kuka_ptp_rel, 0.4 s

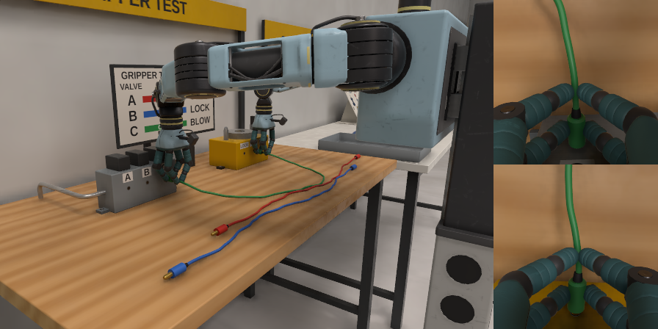R joints 91 37 -109 64 100 -74 -67, 577 -275 61, 0 0 -100, -6 100 0, 0, tips 19 -5 132, 19 10 132, -19 14 131, -19 -12 130. L joints 86 25 -98 63 92 -79 -55, 578 167 63, -1 0 -100, 4 100 0, 1, tips 19 8 132, 19 -9 132, -19 -12 131, -19 14 130. Torso joints 725. Base. Camera -141 835 342, 56 -79 -25, -81 -58 0

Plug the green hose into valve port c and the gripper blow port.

R: PTP_REL {A1 -0.55, A2 -1.45, A3 0.30, A4 -2.67, A5 0.21, A6 -0.35, A7 -1.20}
R: GRIP(0.3)
R: SET_ring({ring_x 0.0, ring_y -0.9, ring_z 0.6})
L: PTP_REL {A1 -0.18, A2 -1.04, A3 0.22, A4 -2.08, A5 0.13, A6 -0.19, A7 -1.05}
L: GRIP(0.0)
SET_base({forward -0.4, left 0.0, turn_left -0.01})
